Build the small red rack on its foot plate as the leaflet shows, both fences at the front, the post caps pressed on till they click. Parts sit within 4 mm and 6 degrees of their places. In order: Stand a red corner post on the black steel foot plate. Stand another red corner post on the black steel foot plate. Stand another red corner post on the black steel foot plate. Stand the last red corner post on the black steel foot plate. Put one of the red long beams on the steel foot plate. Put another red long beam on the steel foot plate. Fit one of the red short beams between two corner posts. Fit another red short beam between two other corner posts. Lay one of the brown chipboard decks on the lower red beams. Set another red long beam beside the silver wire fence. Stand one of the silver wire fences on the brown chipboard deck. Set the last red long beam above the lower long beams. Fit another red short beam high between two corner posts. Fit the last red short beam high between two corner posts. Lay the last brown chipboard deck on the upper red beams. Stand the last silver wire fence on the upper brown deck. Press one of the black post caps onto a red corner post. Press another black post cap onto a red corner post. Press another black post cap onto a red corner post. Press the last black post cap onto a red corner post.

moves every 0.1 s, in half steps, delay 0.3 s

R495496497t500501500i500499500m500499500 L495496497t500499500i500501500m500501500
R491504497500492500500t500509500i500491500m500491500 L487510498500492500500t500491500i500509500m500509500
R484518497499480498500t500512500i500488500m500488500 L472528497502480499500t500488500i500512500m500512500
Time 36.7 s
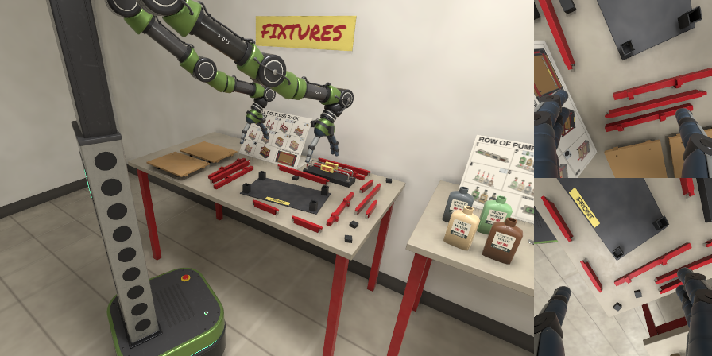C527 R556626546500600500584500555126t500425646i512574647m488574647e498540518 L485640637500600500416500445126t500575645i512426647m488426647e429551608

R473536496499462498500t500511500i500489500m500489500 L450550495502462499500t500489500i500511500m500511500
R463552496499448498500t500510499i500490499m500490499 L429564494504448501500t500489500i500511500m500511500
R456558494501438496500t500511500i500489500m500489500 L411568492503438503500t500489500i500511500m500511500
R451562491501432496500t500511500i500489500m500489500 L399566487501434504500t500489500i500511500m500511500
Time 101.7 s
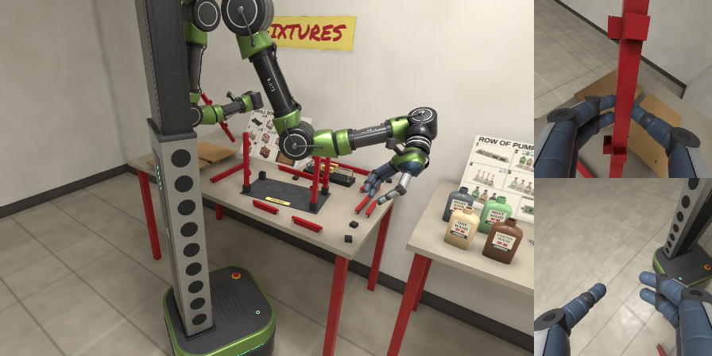C527 R568605415432571483487512598040t500470646i512528646m488528647e523586463 L450614643416551518509480598014t500516645i512485645m488485645e427591565

B509465438
B508470446
B507476456
B506481466
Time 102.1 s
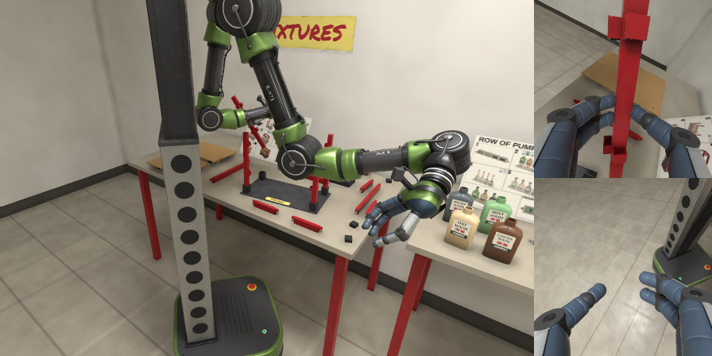C527 R553605376430571498509511599040t500470646i512528646m488528647e519586434 L487613624422551536530480593014t500516645i512485645m488485645e446591554

B504487477
B502494489
hold
hold
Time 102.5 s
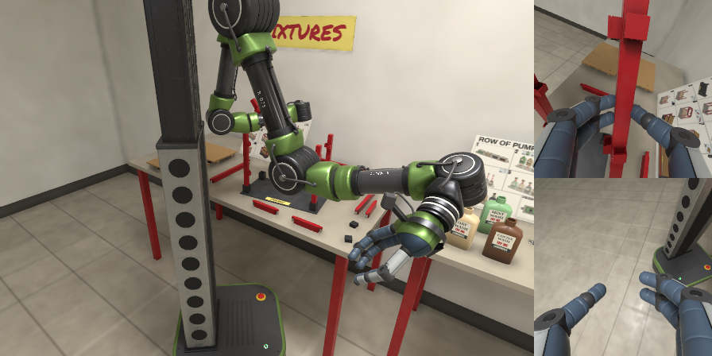C527 R540605356430571507521511597040t500470646i512528646m488528647e515586420 L506613610427551545541480589014t500516645i512485645m488485645e456591547

R497496503
hold
hold
L495508504502502512500
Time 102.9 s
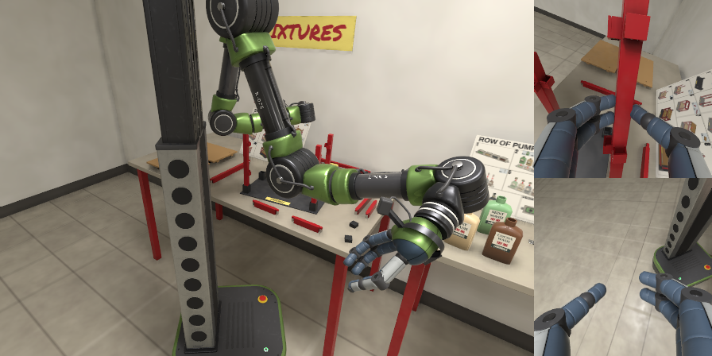C527 R539605355430571507522512597040t500470646i512528646m488528647e515586419 L507614609427551546542480589014t500516645i512485645m488485645e456591547

L487522513504502524500
R497498503 L478538524507506540500
L470550531508508550500
L465558533508510556500
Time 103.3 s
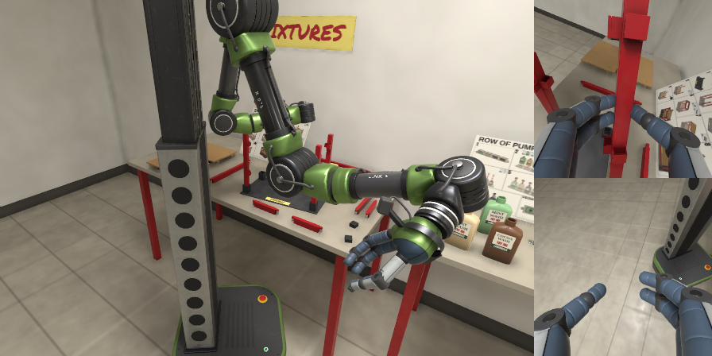C527 R539605354430571507522511597040t500470646i512528646m488528647e515585419 L507614609426549547543481588014t500516645i512485645m488485645e457591547

L462562532509510558500
L465572526506510551500
L471582522504510539500
L481578513502506525500
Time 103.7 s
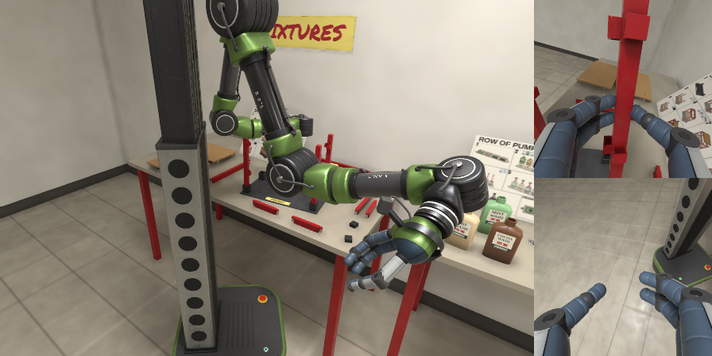C527 R539605355430571507522512597040t500470646i512528646m488528647e515586419 L502621614418525551550490586014t500516645i512485645m488485645e458591546

L490564508
L495540504
hold
hold
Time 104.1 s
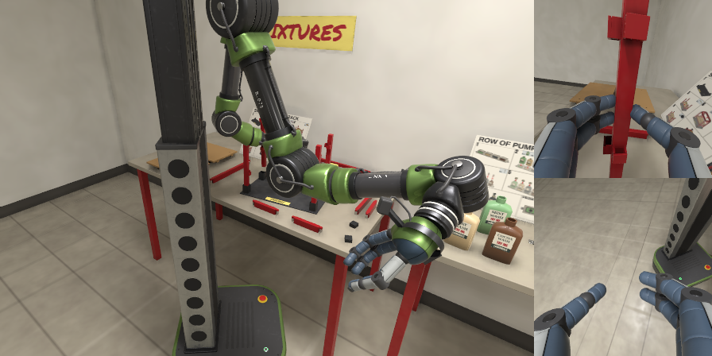C527 R539605355430571507522511597040t500470646i512528646m488528647e515586419 L498633617417505555555499583014t500516645i512485645m488485645e462592547

hold
hold
L498500501
L496504501501502497500
